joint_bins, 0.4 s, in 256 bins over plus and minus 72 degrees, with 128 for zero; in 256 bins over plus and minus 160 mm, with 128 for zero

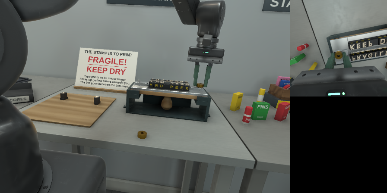R joints 29 51 67 0 62 159, 552 -348 115, 0 0 -100, 14 99 0, 24. Torso joints 468. Base. Camera -85 -207 251, 95 8 -31, 10 -99 6

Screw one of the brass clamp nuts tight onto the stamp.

128 128 128 128 128 137 91 128 128 128 128
